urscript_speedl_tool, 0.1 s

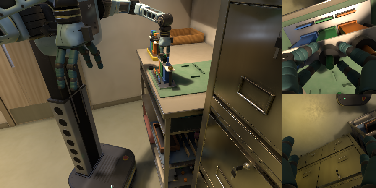R -173 193 441, 0 100 0, 31 0 95, 112, tips 19 -66 131, 19 66 131, -19 66 131, -19 -66 131. L 128 385 1054, 0 100 0, 14 0 99, 31, tips 19 23 131, 19 -24 131, -19 -23 131, -19 23 131. Base. Camera 1402, -3 52 85, 100 6 0

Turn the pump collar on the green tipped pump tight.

speedl(in_tool([0.000, 0.000, 0.000, 0.00, 0.00, 0.00]), a=5) # right
rq_move(0) # right
set_thumb([0.000, 0.000, 0.000]) # right
set_index([0.000, 0.000, 0.000]) # right
set_middle([0.000, 0.000, 0.000]) # right
set_ring([0.000, 0.000, 0.000]) # right
speedl(in_tool([-0.002, 0.005, 0.003, 0.00, 0.00, -0.03]), a=5) # left
rq_move(186) # left
set_thumb([0.000, 0.000, 0.000]) # left
set_index([0.000, 0.000, 0.000]) # left
set_middle([0.000, 0.000, 0.000]) # left
set_ring([0.000, 0.000, 0.000]) # left
set_base([0.000, 0.000, 0.00])
